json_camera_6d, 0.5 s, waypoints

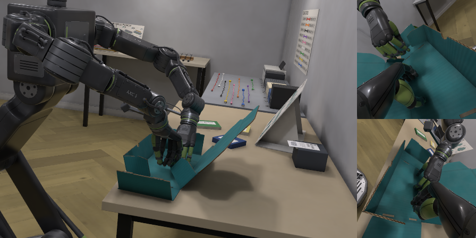R -55 132 1296, -9 98 18, 49 -12 86, 0, tips 13 43 121, 23 50 126, 3 51 126, -12 51 122, -27 75 109. L -5 154 1421, -9 97 24, 25 -22 94, 58, tips 15 -10 124, 21 -83 126, 4 -83 125, -12 -83 122, -28 -85 110. Base. Camera 1293, 11 -96 -26
{"right": {"position": [-0.055, 0.132, 1.296], "rotation": [-0.865, -0.165, 0.474, 0.495, -0.118, 0.861], "gripper": 0.000, "thumb": [0.013, 0.043, 0.121], "index": [0.023, 0.050, 0.126], "middle": [0.003, 0.051, 0.126], "ring": [-0.012, 0.051, 0.122], "little": [-0.027, 0.075, 0.109]}, "left": {"position": [-0.005, 0.154, 1.421], "rotation": [-0.965, -0.143, 0.218, 0.245, -0.217, 0.945], "gripper": 0.058, "thumb": [0.015, -0.010, 0.124], "index": [0.021, -0.083, 0.126], "middle": [0.004, -0.083, 0.125], "ring": [-0.012, -0.083, 0.122], "little": [-0.028, -0.085, 0.110]}, "base": [0.000, 0.000, 0.000]}

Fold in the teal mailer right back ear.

{"right": {"position": [-0.063, 0.090, 1.279], "rotation": [-0.900, -0.224, 0.373, 0.415, -0.184, 0.891], "gripper": 0.000, "thumb": [0.014, 0.049, 0.119], "index": [0.023, 0.047, 0.125], "middle": [0.004, 0.048, 0.125], "ring": [-0.012, 0.051, 0.122], "little": [-0.027, 0.074, 0.109]}, "left": {"position": [-0.007, 0.161, 1.426], "rotation": [-0.965, -0.146, 0.218, 0.247, -0.223, 0.943], "gripper": 0.055, "thumb": [0.017, -0.012, 0.124], "index": [0.021, -0.080, 0.125], "middle": [0.004, -0.083, 0.125], "ring": [-0.012, -0.083, 0.121], "little": [-0.027, -0.085, 0.110]}, "base": [0.000, 0.000, 0.000]}
